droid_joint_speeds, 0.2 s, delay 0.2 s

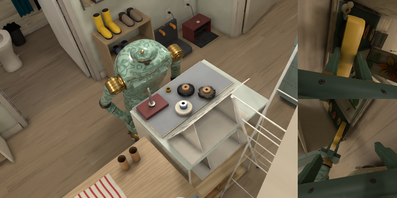R joints -4 18 -33 81 -53 15 -67, 272 -68 267, 47 64 -60, -25 -55 -79, 110. L joints 17 6 -33 43 -96 -33 55, 376 209 155, 67 8 -74, 73 8 68, 29. Torso joints 13. Base. Camera 1426 -504 2113, -61 24 -76, 52 84 -15

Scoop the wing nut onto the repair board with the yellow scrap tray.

[0.00, 0.00, 0.00, 0.00, 0.00, 0.00, 0.00, 0.00, 0.00, 0.05, -0.01, 0.02, 0.00, 0.02, 0.03, 0.82, 0.000, 0.000, 0.000, 0.00]
